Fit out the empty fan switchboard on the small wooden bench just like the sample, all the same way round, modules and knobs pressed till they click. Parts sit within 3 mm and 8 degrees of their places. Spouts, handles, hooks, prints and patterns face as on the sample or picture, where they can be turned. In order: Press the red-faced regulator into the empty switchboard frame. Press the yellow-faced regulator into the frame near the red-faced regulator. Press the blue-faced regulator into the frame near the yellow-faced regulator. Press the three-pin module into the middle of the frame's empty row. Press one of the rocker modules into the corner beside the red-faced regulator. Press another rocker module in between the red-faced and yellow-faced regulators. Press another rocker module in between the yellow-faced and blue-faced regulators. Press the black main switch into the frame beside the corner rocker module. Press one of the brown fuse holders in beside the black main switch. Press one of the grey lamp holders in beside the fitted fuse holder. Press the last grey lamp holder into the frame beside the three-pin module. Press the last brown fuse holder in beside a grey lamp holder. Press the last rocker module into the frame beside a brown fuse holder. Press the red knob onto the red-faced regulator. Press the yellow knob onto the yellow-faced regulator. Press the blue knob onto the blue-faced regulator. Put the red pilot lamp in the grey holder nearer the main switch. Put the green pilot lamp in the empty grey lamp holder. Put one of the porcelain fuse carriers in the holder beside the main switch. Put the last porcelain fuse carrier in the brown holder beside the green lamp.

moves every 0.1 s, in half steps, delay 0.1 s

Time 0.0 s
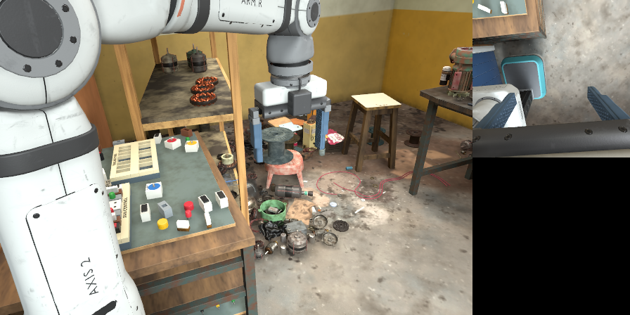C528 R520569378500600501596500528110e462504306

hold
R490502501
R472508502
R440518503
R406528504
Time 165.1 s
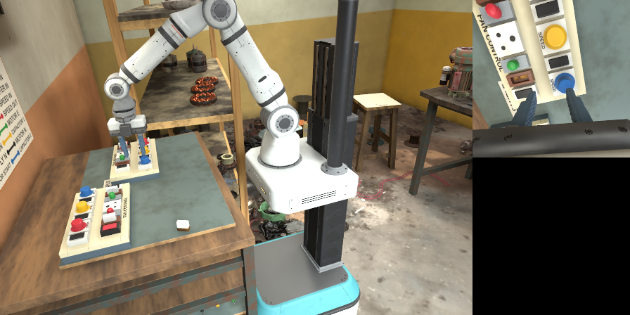C528 R411619479500600501600500510045e490514499

R573502384499514499500
R573504384500514500500
R573508384499514501500
R575512383499514501500
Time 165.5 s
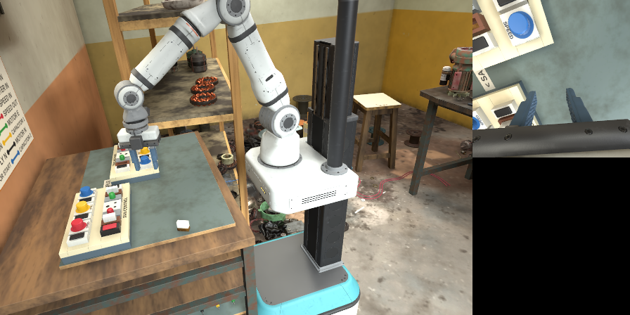C528 R427620455500600501600500500045e498512491

R573514382499514499500
R573514382499512499500
R572514383499512499500
R569514388499512499500
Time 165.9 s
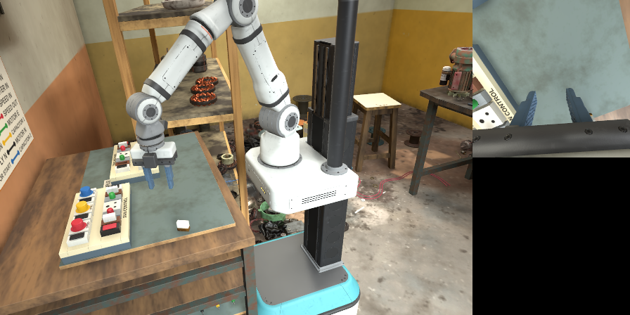C528 R443622431500600500600500490045e501513482

R561514398500512500500
R546510423499510501500
R531506450
R512502478
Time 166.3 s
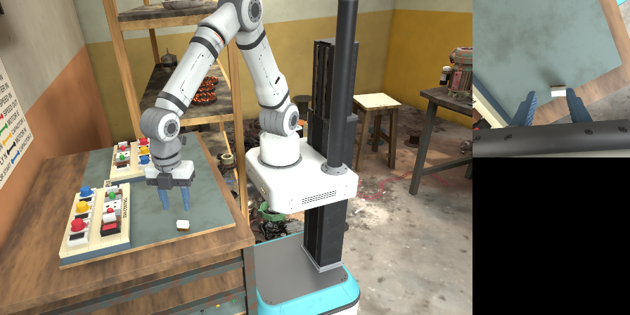C528 R455625413499600501599501483045e503516474

R503502492499500499500
hold
hold
R500512503
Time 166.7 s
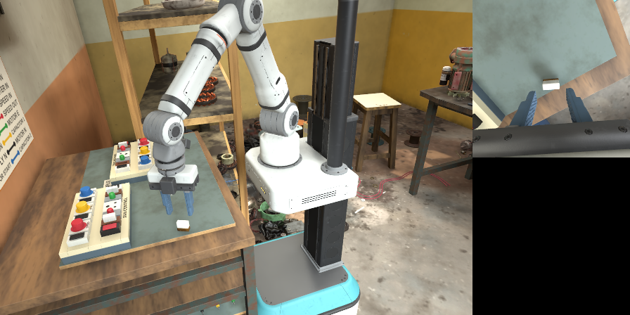C528 R456625411500600500598500483045e503516473

R500524503500502500500
R500536503
R500538500
R500534500
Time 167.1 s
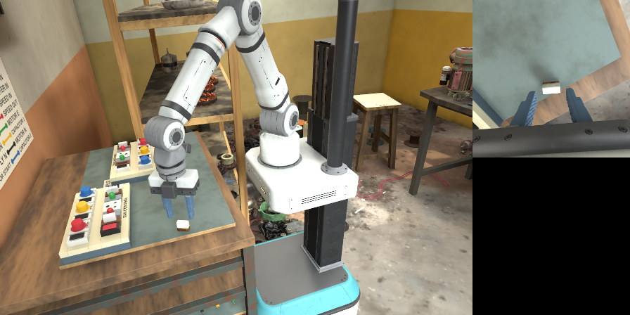C528 R455631411500600500598500482045e501518471

R500526500500500500478
R500514500
R500506500
hold
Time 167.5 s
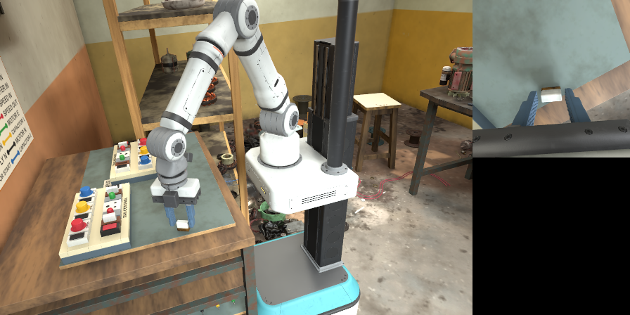C528 R455635411500600500598500482032e500519469

hold
hold
hold
R501500501500500500490
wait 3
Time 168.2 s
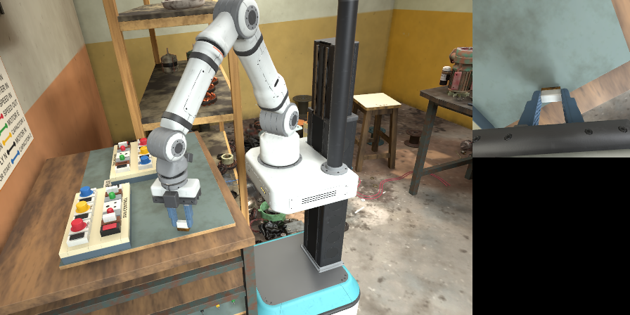C528 R456635411500600500598500482030e500519469

R491484511500498500500
R479464525500496500500
R459434551500492500500
R443420571500488500500
R431434587500486500500
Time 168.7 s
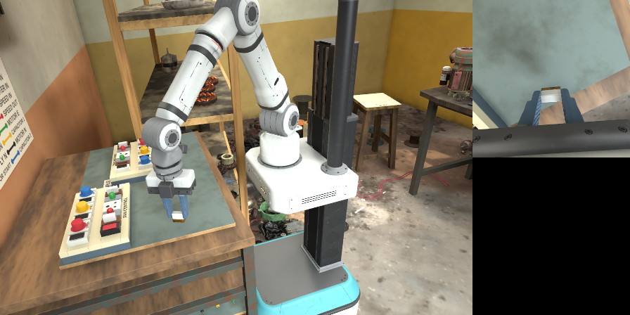C528 R449626418500600500599500486030e501515478

R428460593501484499500
R425484593501484499500
R425496593501484501500
R425500596501484501500
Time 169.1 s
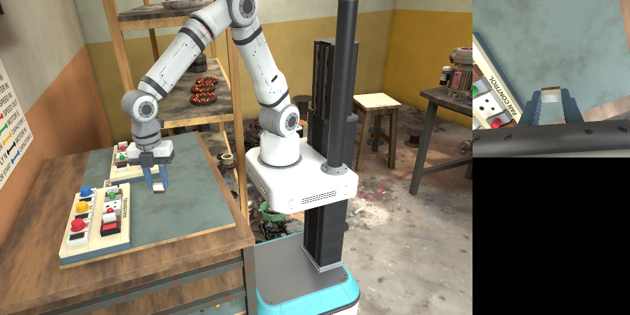C528 R434619437501600499600499497030e498513487

R426500594501484501500
R426500594500486500500
R425500593500486500500
R423500594500484500500
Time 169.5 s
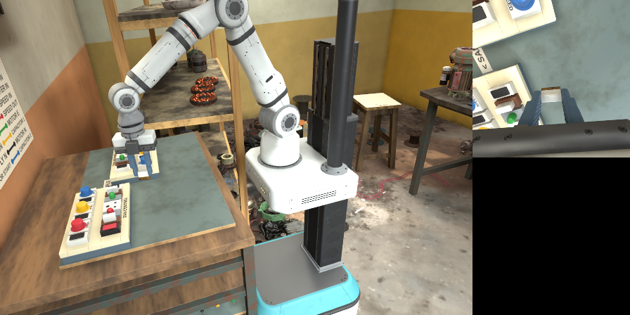C528 R418619457500600499600500508030e491515493

R425502596501484501500
R426500594501484501500
R426500591501486501500
R434500579500486500500
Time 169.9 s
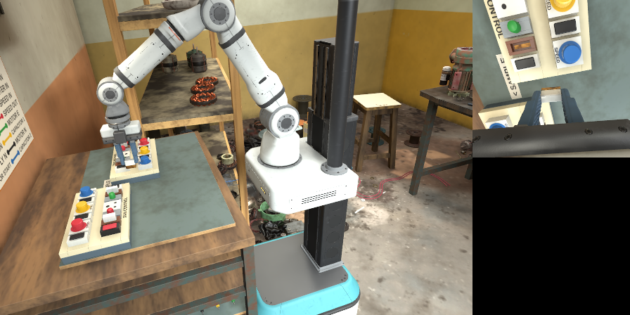C528 R402619476500600500598500520030e482518499

R447500567500488500500
R467504541
R483508520501498501500
R494508505
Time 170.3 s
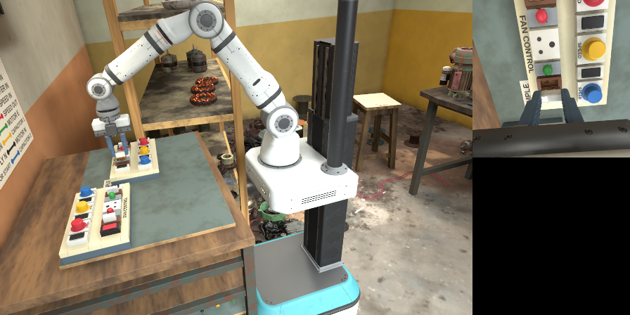C528 R393619488500600499597500526030e476521502

hold
hold
hold
R501508499
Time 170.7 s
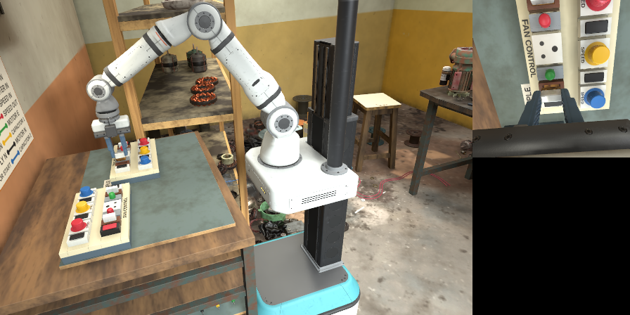C528 R392620489500600500597500526030e476521502

R501516499
R501522499
R501522499
R503522500
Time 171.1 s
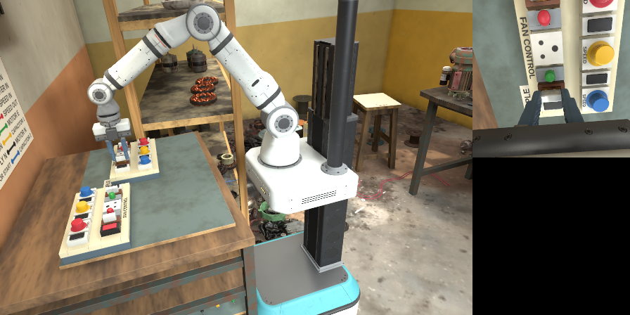C528 R392624488500600500597500526030e474522502

R500524500
R500528500
R500528500
hold
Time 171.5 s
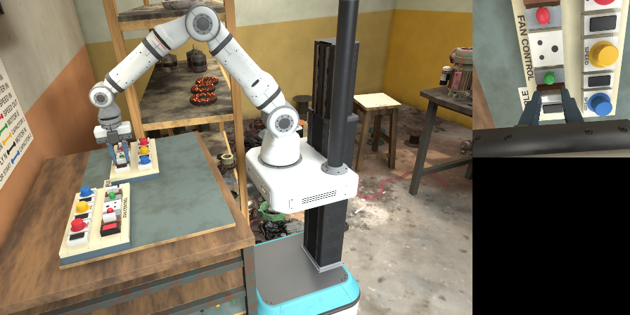C528 R393625488499600500597501526030e474523501

R500528500
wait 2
R500514500
R500504500500498497510
R500502500
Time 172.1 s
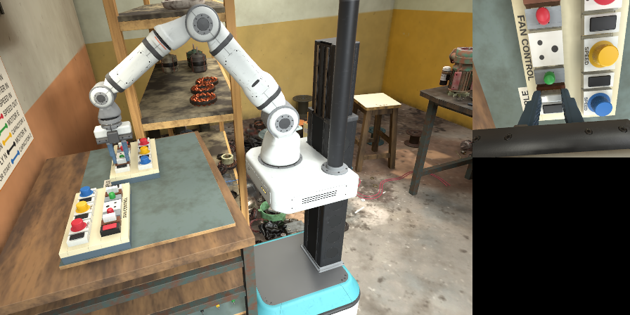C528 R392625488499600500597501526030e474523501

hold
hold
hold
R500498500
hold
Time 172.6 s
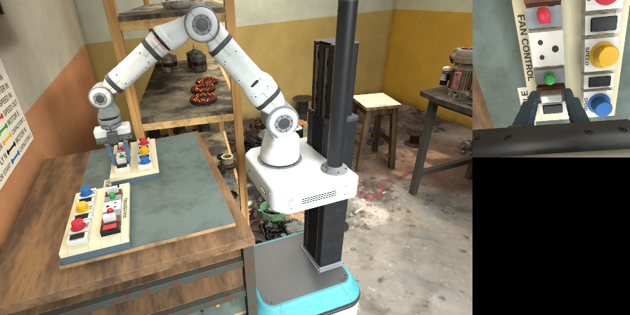C528 R392626488500600500596500527040e473523501

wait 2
R500486500
R503470500
R510446499500494500500
R523428498500486500540
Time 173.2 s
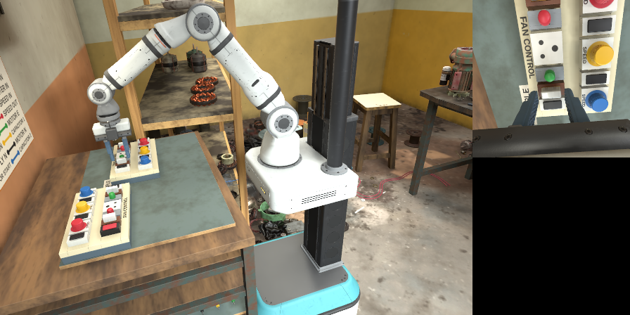C528 R393620488500600500596500528040e476521502

R545416496500466500540
R573414493500448500540
R594416493500432500540
R607416492499424499540
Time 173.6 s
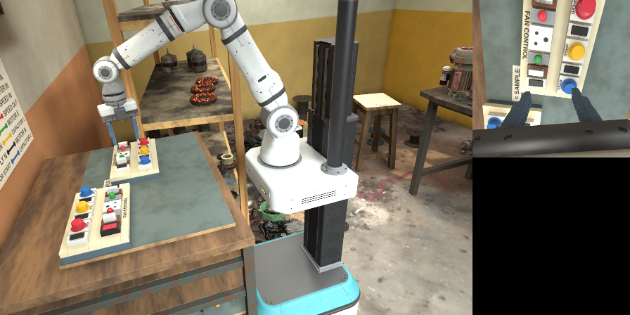C528 R407602487499600500581500559070e493512503

R609418492499420499540
R608422491500420497500
R605438491501424499500
R595460492500430497500
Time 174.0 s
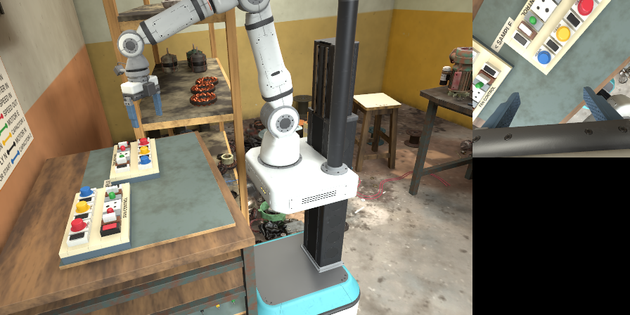C528 R429587486499600500537500593106e517505507

R571480495500448497500
R544494498499466499500
R520502498
hold
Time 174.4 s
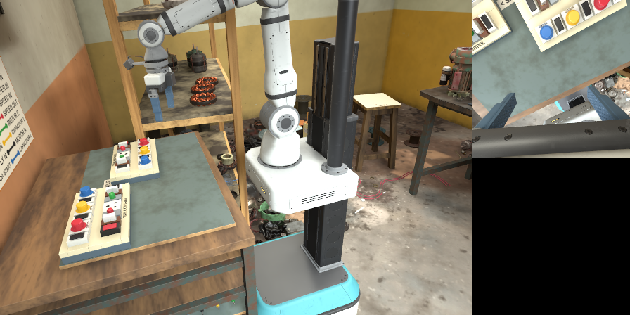C528 R440584485500600500510500599110e527504510

R500500500501500499500
hold
hold
R500500500
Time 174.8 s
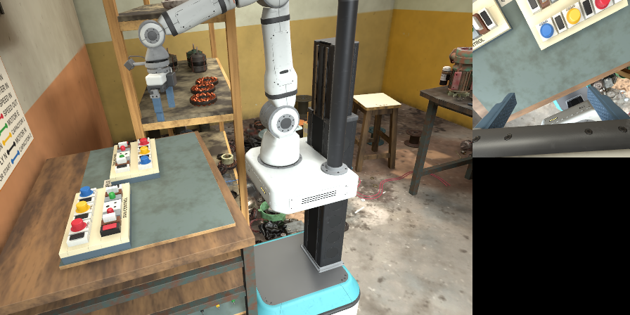C528 R440584485500600500510500599110e527504510

hold
hold
hold
hold
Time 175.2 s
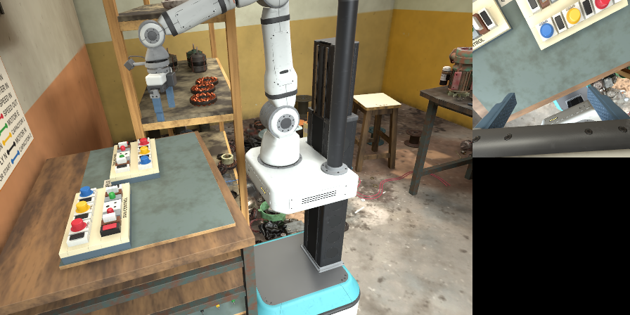C528 R440584485500600500510500599110e527504510

hold
hold
hold
hold
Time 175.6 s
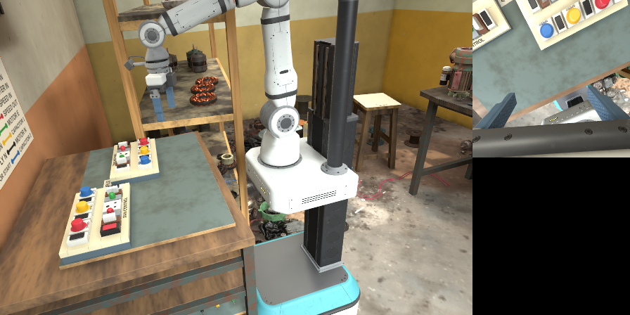C528 R440584485500600500510500599110e527504510

done
